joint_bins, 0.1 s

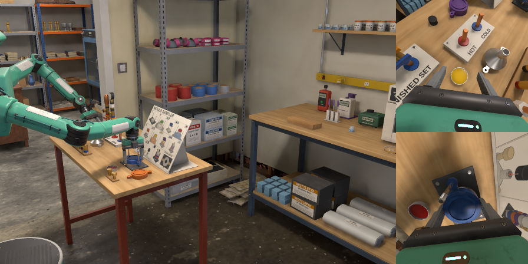R joints 68 24 -77 66 -111 85 -55, 713 -172 33, 0 -1 -100, 100 10 0, 83. L joints -66 118 25 100 -30 13 -67, 596 389 73, 44 -46 -77, -72 -69 -1, 77. Torso joints 706. Base. Camera 331 -2049 788, 36 88 -30, 93 -38 0

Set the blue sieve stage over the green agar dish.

128 129 128 128 128 127 127 217 128 128 128 128 128 128 128 179 128 128 128 128
